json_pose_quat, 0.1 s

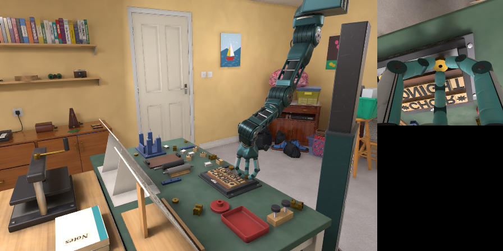R 178 394 37, 1 1 -100, -39 92 0, 19, tips 0 -18 151, 16 9 151, -14 8 151. Base. Camera -231 1276 526, 62 -74 -26, -77 -64 -3
{"arm": {"position": [0.178, 0.394, 0.037], "rotation": [0.007, -0.197, 0.980, 0.003], "gripper": 0.019, "thumb": [0.000, -0.018, 0.151], "index": [0.016, 0.009, 0.151], "middle": [-0.014, 0.008, 0.151]}, "base": [0.000, 0.000, 0.000]}

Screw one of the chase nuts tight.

{"arm": {"position": [0.175, 0.395, 0.036], "rotation": [0.002, 0.041, 0.999, -0.001], "gripper": 0.004, "thumb": [0.000, -0.009, 0.147], "index": [0.004, 0.001, 0.144], "middle": [-0.003, 0.002, 0.145]}, "base": [0.000, 0.000, 0.001]}
